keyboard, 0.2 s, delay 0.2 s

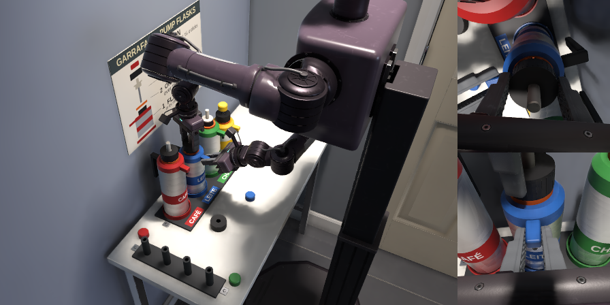R -73 933 999, -77 48 41, 47 1 88, 17. L -129 885 1029, 0 100 0, -63 0 78, 53. Base. Camera 1111, 0 67 74, 100 0 0

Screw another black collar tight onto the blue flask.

R> x17 L> z16
